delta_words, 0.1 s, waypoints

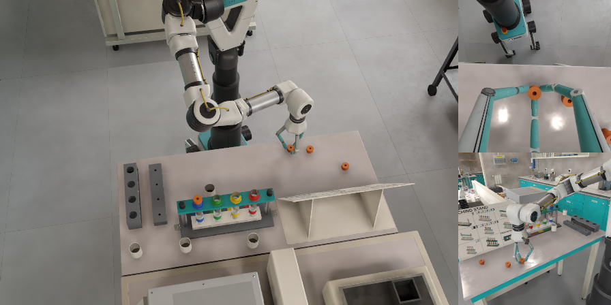R 268 1602 1097, 0 100 0, 95 0 -32, 24, tips 0 -20 199, 17 9 199, -15 8 199. Base. Camera 1624, 1 83 56, 100 -1 0

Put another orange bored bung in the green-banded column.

R right 0 close 15t500510498i487493495m513492496 B500499500
